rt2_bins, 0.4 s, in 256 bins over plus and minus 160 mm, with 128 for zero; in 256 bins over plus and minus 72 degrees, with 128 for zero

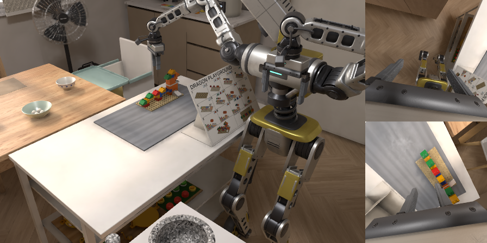R 78 -678 243, 0 0 -100, -37 -93 0, 44. L 308 147 446, 0 0 -100, 0 -100 0, 110. Base. Camera 1195 583 924, -61 -59 -52, -69 72 -1

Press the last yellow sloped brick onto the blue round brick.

0 166 139 139 128 128 118 152 128 128 128 128 128 128 0 128 128 128
